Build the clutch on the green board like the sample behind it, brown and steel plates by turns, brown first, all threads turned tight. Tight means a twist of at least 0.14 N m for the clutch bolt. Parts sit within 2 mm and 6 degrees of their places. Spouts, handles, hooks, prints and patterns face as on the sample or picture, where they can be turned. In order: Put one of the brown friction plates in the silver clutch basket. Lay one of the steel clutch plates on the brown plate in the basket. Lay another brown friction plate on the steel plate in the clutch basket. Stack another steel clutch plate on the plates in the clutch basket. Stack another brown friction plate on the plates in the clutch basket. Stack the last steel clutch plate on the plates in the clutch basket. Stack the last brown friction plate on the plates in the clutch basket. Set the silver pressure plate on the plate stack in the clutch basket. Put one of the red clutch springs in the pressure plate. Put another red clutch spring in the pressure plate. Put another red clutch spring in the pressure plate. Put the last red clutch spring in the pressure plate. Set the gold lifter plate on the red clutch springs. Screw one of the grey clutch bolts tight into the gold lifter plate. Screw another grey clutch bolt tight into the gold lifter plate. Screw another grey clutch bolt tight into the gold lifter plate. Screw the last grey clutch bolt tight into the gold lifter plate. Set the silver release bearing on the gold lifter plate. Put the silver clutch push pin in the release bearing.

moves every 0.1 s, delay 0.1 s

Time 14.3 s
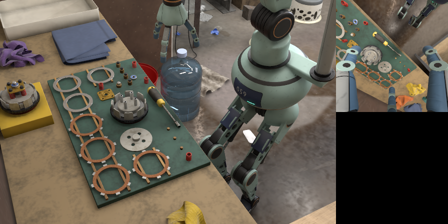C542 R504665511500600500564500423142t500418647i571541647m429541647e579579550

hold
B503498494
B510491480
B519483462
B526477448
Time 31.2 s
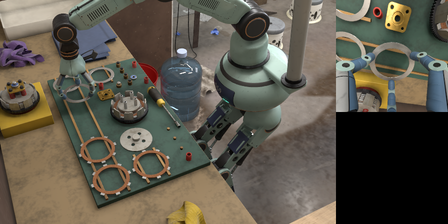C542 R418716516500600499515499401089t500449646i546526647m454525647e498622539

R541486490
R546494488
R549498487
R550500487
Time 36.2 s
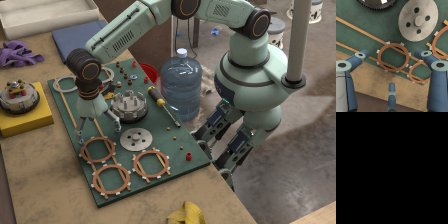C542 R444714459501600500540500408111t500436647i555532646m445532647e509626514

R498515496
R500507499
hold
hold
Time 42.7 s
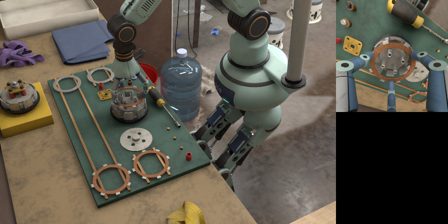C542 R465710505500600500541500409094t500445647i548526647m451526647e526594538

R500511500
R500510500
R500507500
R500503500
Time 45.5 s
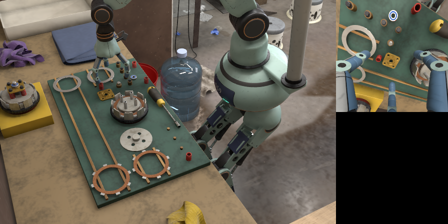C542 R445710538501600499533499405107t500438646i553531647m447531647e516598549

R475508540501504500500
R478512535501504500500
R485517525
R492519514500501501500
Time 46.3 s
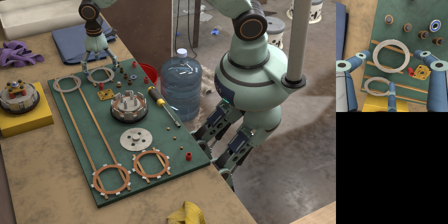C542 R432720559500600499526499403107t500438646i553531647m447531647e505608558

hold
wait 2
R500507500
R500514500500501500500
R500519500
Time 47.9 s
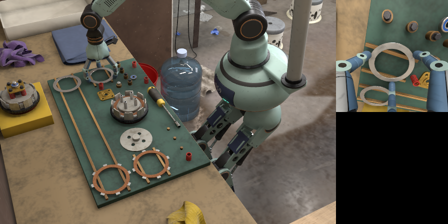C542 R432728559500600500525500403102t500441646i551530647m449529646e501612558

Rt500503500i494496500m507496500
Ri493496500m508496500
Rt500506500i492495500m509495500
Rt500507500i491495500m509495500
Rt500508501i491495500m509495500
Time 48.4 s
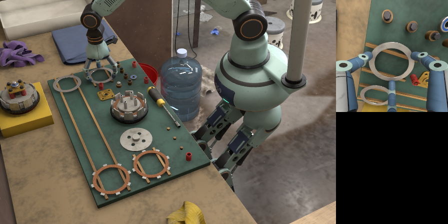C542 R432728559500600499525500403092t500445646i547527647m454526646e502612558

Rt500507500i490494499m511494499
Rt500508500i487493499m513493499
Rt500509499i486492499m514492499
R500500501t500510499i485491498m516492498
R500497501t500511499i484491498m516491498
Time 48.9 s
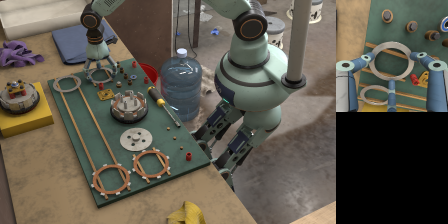C542 R432728559500600499525499403088t500448647i546526647m455525647e502612558

R500493500
R500484499
R501474498
R504467494
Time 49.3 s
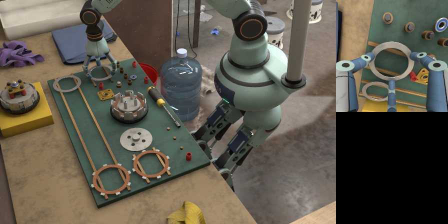C542 R432723559500600500525500403088t500448647i546526647m455525647e503610558

R507465487
R513471478
R519479469
R523488462
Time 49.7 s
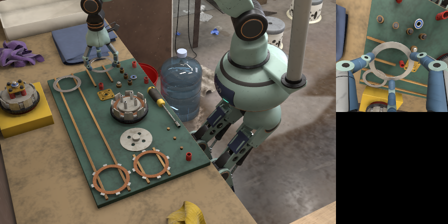C542 R436710552500600500525500403088t500448647i546526647m455525647e510603556

R525495458
R527499455
R527500455
R527500456
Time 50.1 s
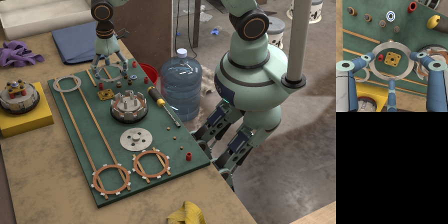C542 R448707533500600500525500403088t500448647i546526647m455525647e518597549

R527500456
R526500457
R525500458
R522502464
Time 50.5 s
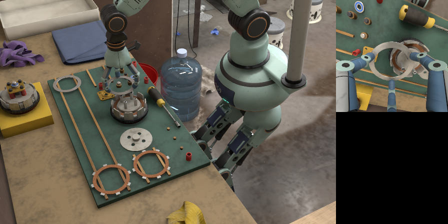C542 R459707514500600500525500403088t500448647i546526647m455525647e524594542

R516503473
R510504483
R504503493
hold
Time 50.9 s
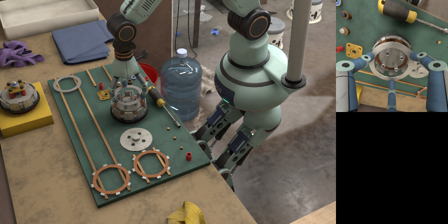C542 R466709504500600500525500403088t500448647i546526647m455525647e527593538

hold
hold
R500500500
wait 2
R500504500m517492498
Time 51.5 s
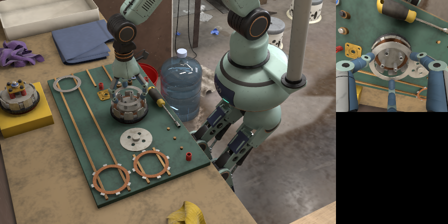C542 R466709504500600499525499403088t500448647i546526647m455525647e527594538

R500507500
R500509500
R500511500
R500511500
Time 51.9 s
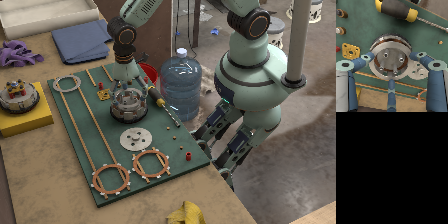C542 R466712504500600499525499403088t500448647i546526647m455526647e526595537

R500510500
R500506500
R500503500
hold
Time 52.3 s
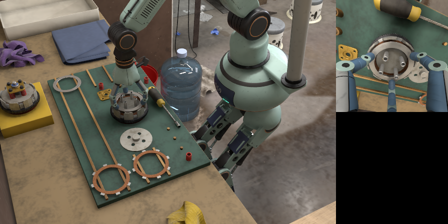C542 R466716504500600499525499403088t500448647i546526647m455526647e524596536

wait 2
Rt500505500i492496500m508496500
Rt500499500i500500501m500500501
Rt500498500i502501500m498501500
Rt500496500i503502500m497502500
hold
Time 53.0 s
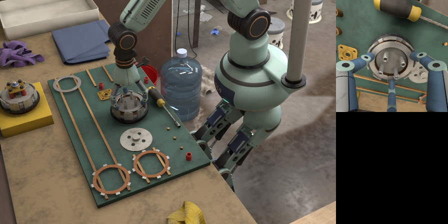C542 R466716504500600499525499403089t500448647i546526647m455526647e524596536

Ri501501500
hold
Rm498502500
hold
Rm497502499
hold
R500497500t500492500i507504500m489507499
R500491500m488507499
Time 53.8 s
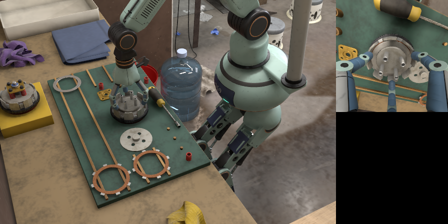C542 R466716504500600499525499403095t500444647i548528647m453527646e524596536

R503486493500499500500m493504500
R507484480500498500500m499500500
R511487467500498500500m502499501
R514495458500497500500
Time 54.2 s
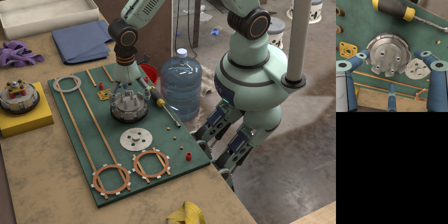C542 R467710500500600499526499404113t500437647i555532647m443533646e526594536

R516500453500496500500
R517502451500496500500
R518503452500496500500
R517504452499496500500
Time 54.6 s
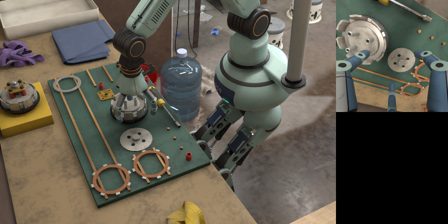C542 R474709480500600500531500405112t500436647i555532647m444532647e528597528

R517504451499496500500
R517503451500496500500
R516505453500496500500
R515509456499497500500
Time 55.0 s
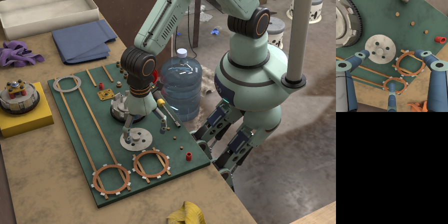C542 R482711459500600500537501407111t500436647i555532647m444532647e529603517

R512514465499498500500
R508518477499498500500
R504516489
R501509497
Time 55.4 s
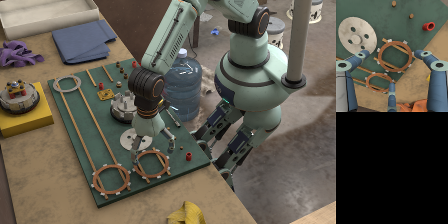C542 R487717444500600500541500409111t500436647i555532647m444532647e529611508

R500503500
hold
hold
hold
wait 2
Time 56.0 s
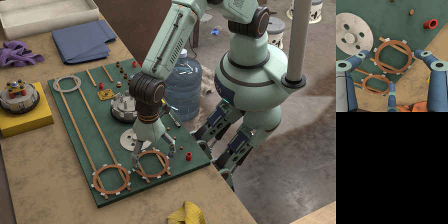C542 R487719443500600500541500409111t500436647i555532647m444532647e528612507

R500507500
R501514500
R501519500
R500520500
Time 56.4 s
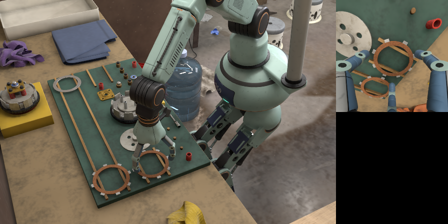C542 R488723443500600500541500409111t500436647i555532647m444532647e528613506

R499514500
R500505500
R500501500
hold
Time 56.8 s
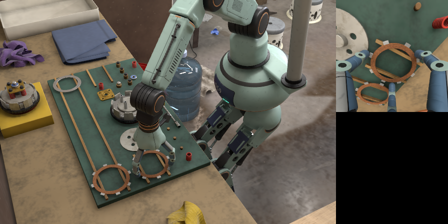C542 R488728443500600500541500409111t500436647i555532647m444532647e527616504

hold
Rt500505500i497498500m504498500
hold
Ri497498500
Rt500499500
Rt500504500i493496500m507496500
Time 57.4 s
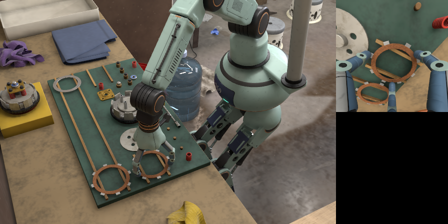C542 R487728443500600500541500409106t500440647i553531647m447531647e527616504

hold
Rt500506500i492495500m508495500
Rt500507500i491495500m508495500
R500502500t500507500i490495500m509494500
Rt500507500i489494500m511494500
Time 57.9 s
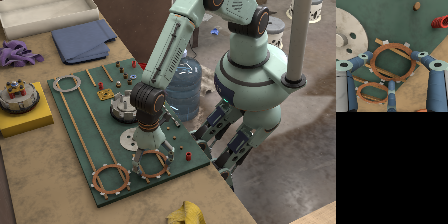C542 R487727443500600499541499409095t500445647i548527646m452527647e527616504

Rt500509499i487493499m513493499
R500501500t500510499i486492499m515492499
R500500500i484492499m516492499
R500497501t500511500m516491499
R500492501
R500484501
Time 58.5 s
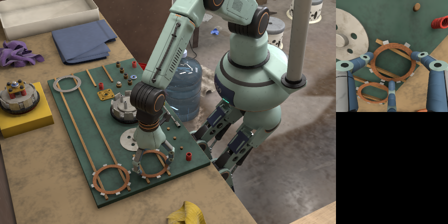C542 R487726443500600499541500409094t500446647i548527647m451527647e527615505

R499474502
R497467507
R495465514
R492470524
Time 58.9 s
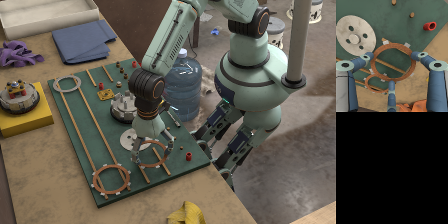C542 R487715445500600499541500409094t500446647i548527647m451527647e529610508

R488480535
R485489543
R483495548t500511499m517492499
R483499549
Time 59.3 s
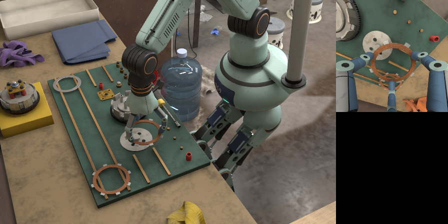C542 R481707461500600499541499409094t500446647i548527647m451527647e530601518

R483500549
R483500550
R482500550
R483500549
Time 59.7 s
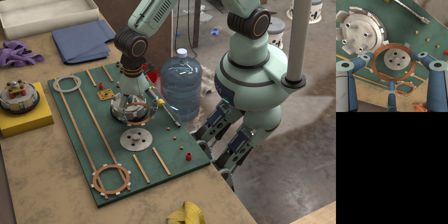C542 R473707483500600499541499409094t500446647i548527647m452527647e529596529

R484500547
R486501540
R489503530
R493504519
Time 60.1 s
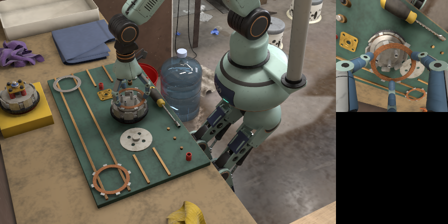C542 R467707502500600499541499409094t500446647i548527647m452527647e528593537

R497503508
R499502501
R500501499
hold
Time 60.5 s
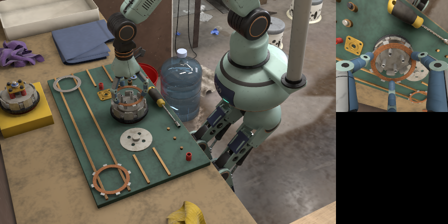C542 R465709505500600499541500409094t500446647i548527647m452527647e527593539

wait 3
R500503500
R500507501
R500510501
R500511501
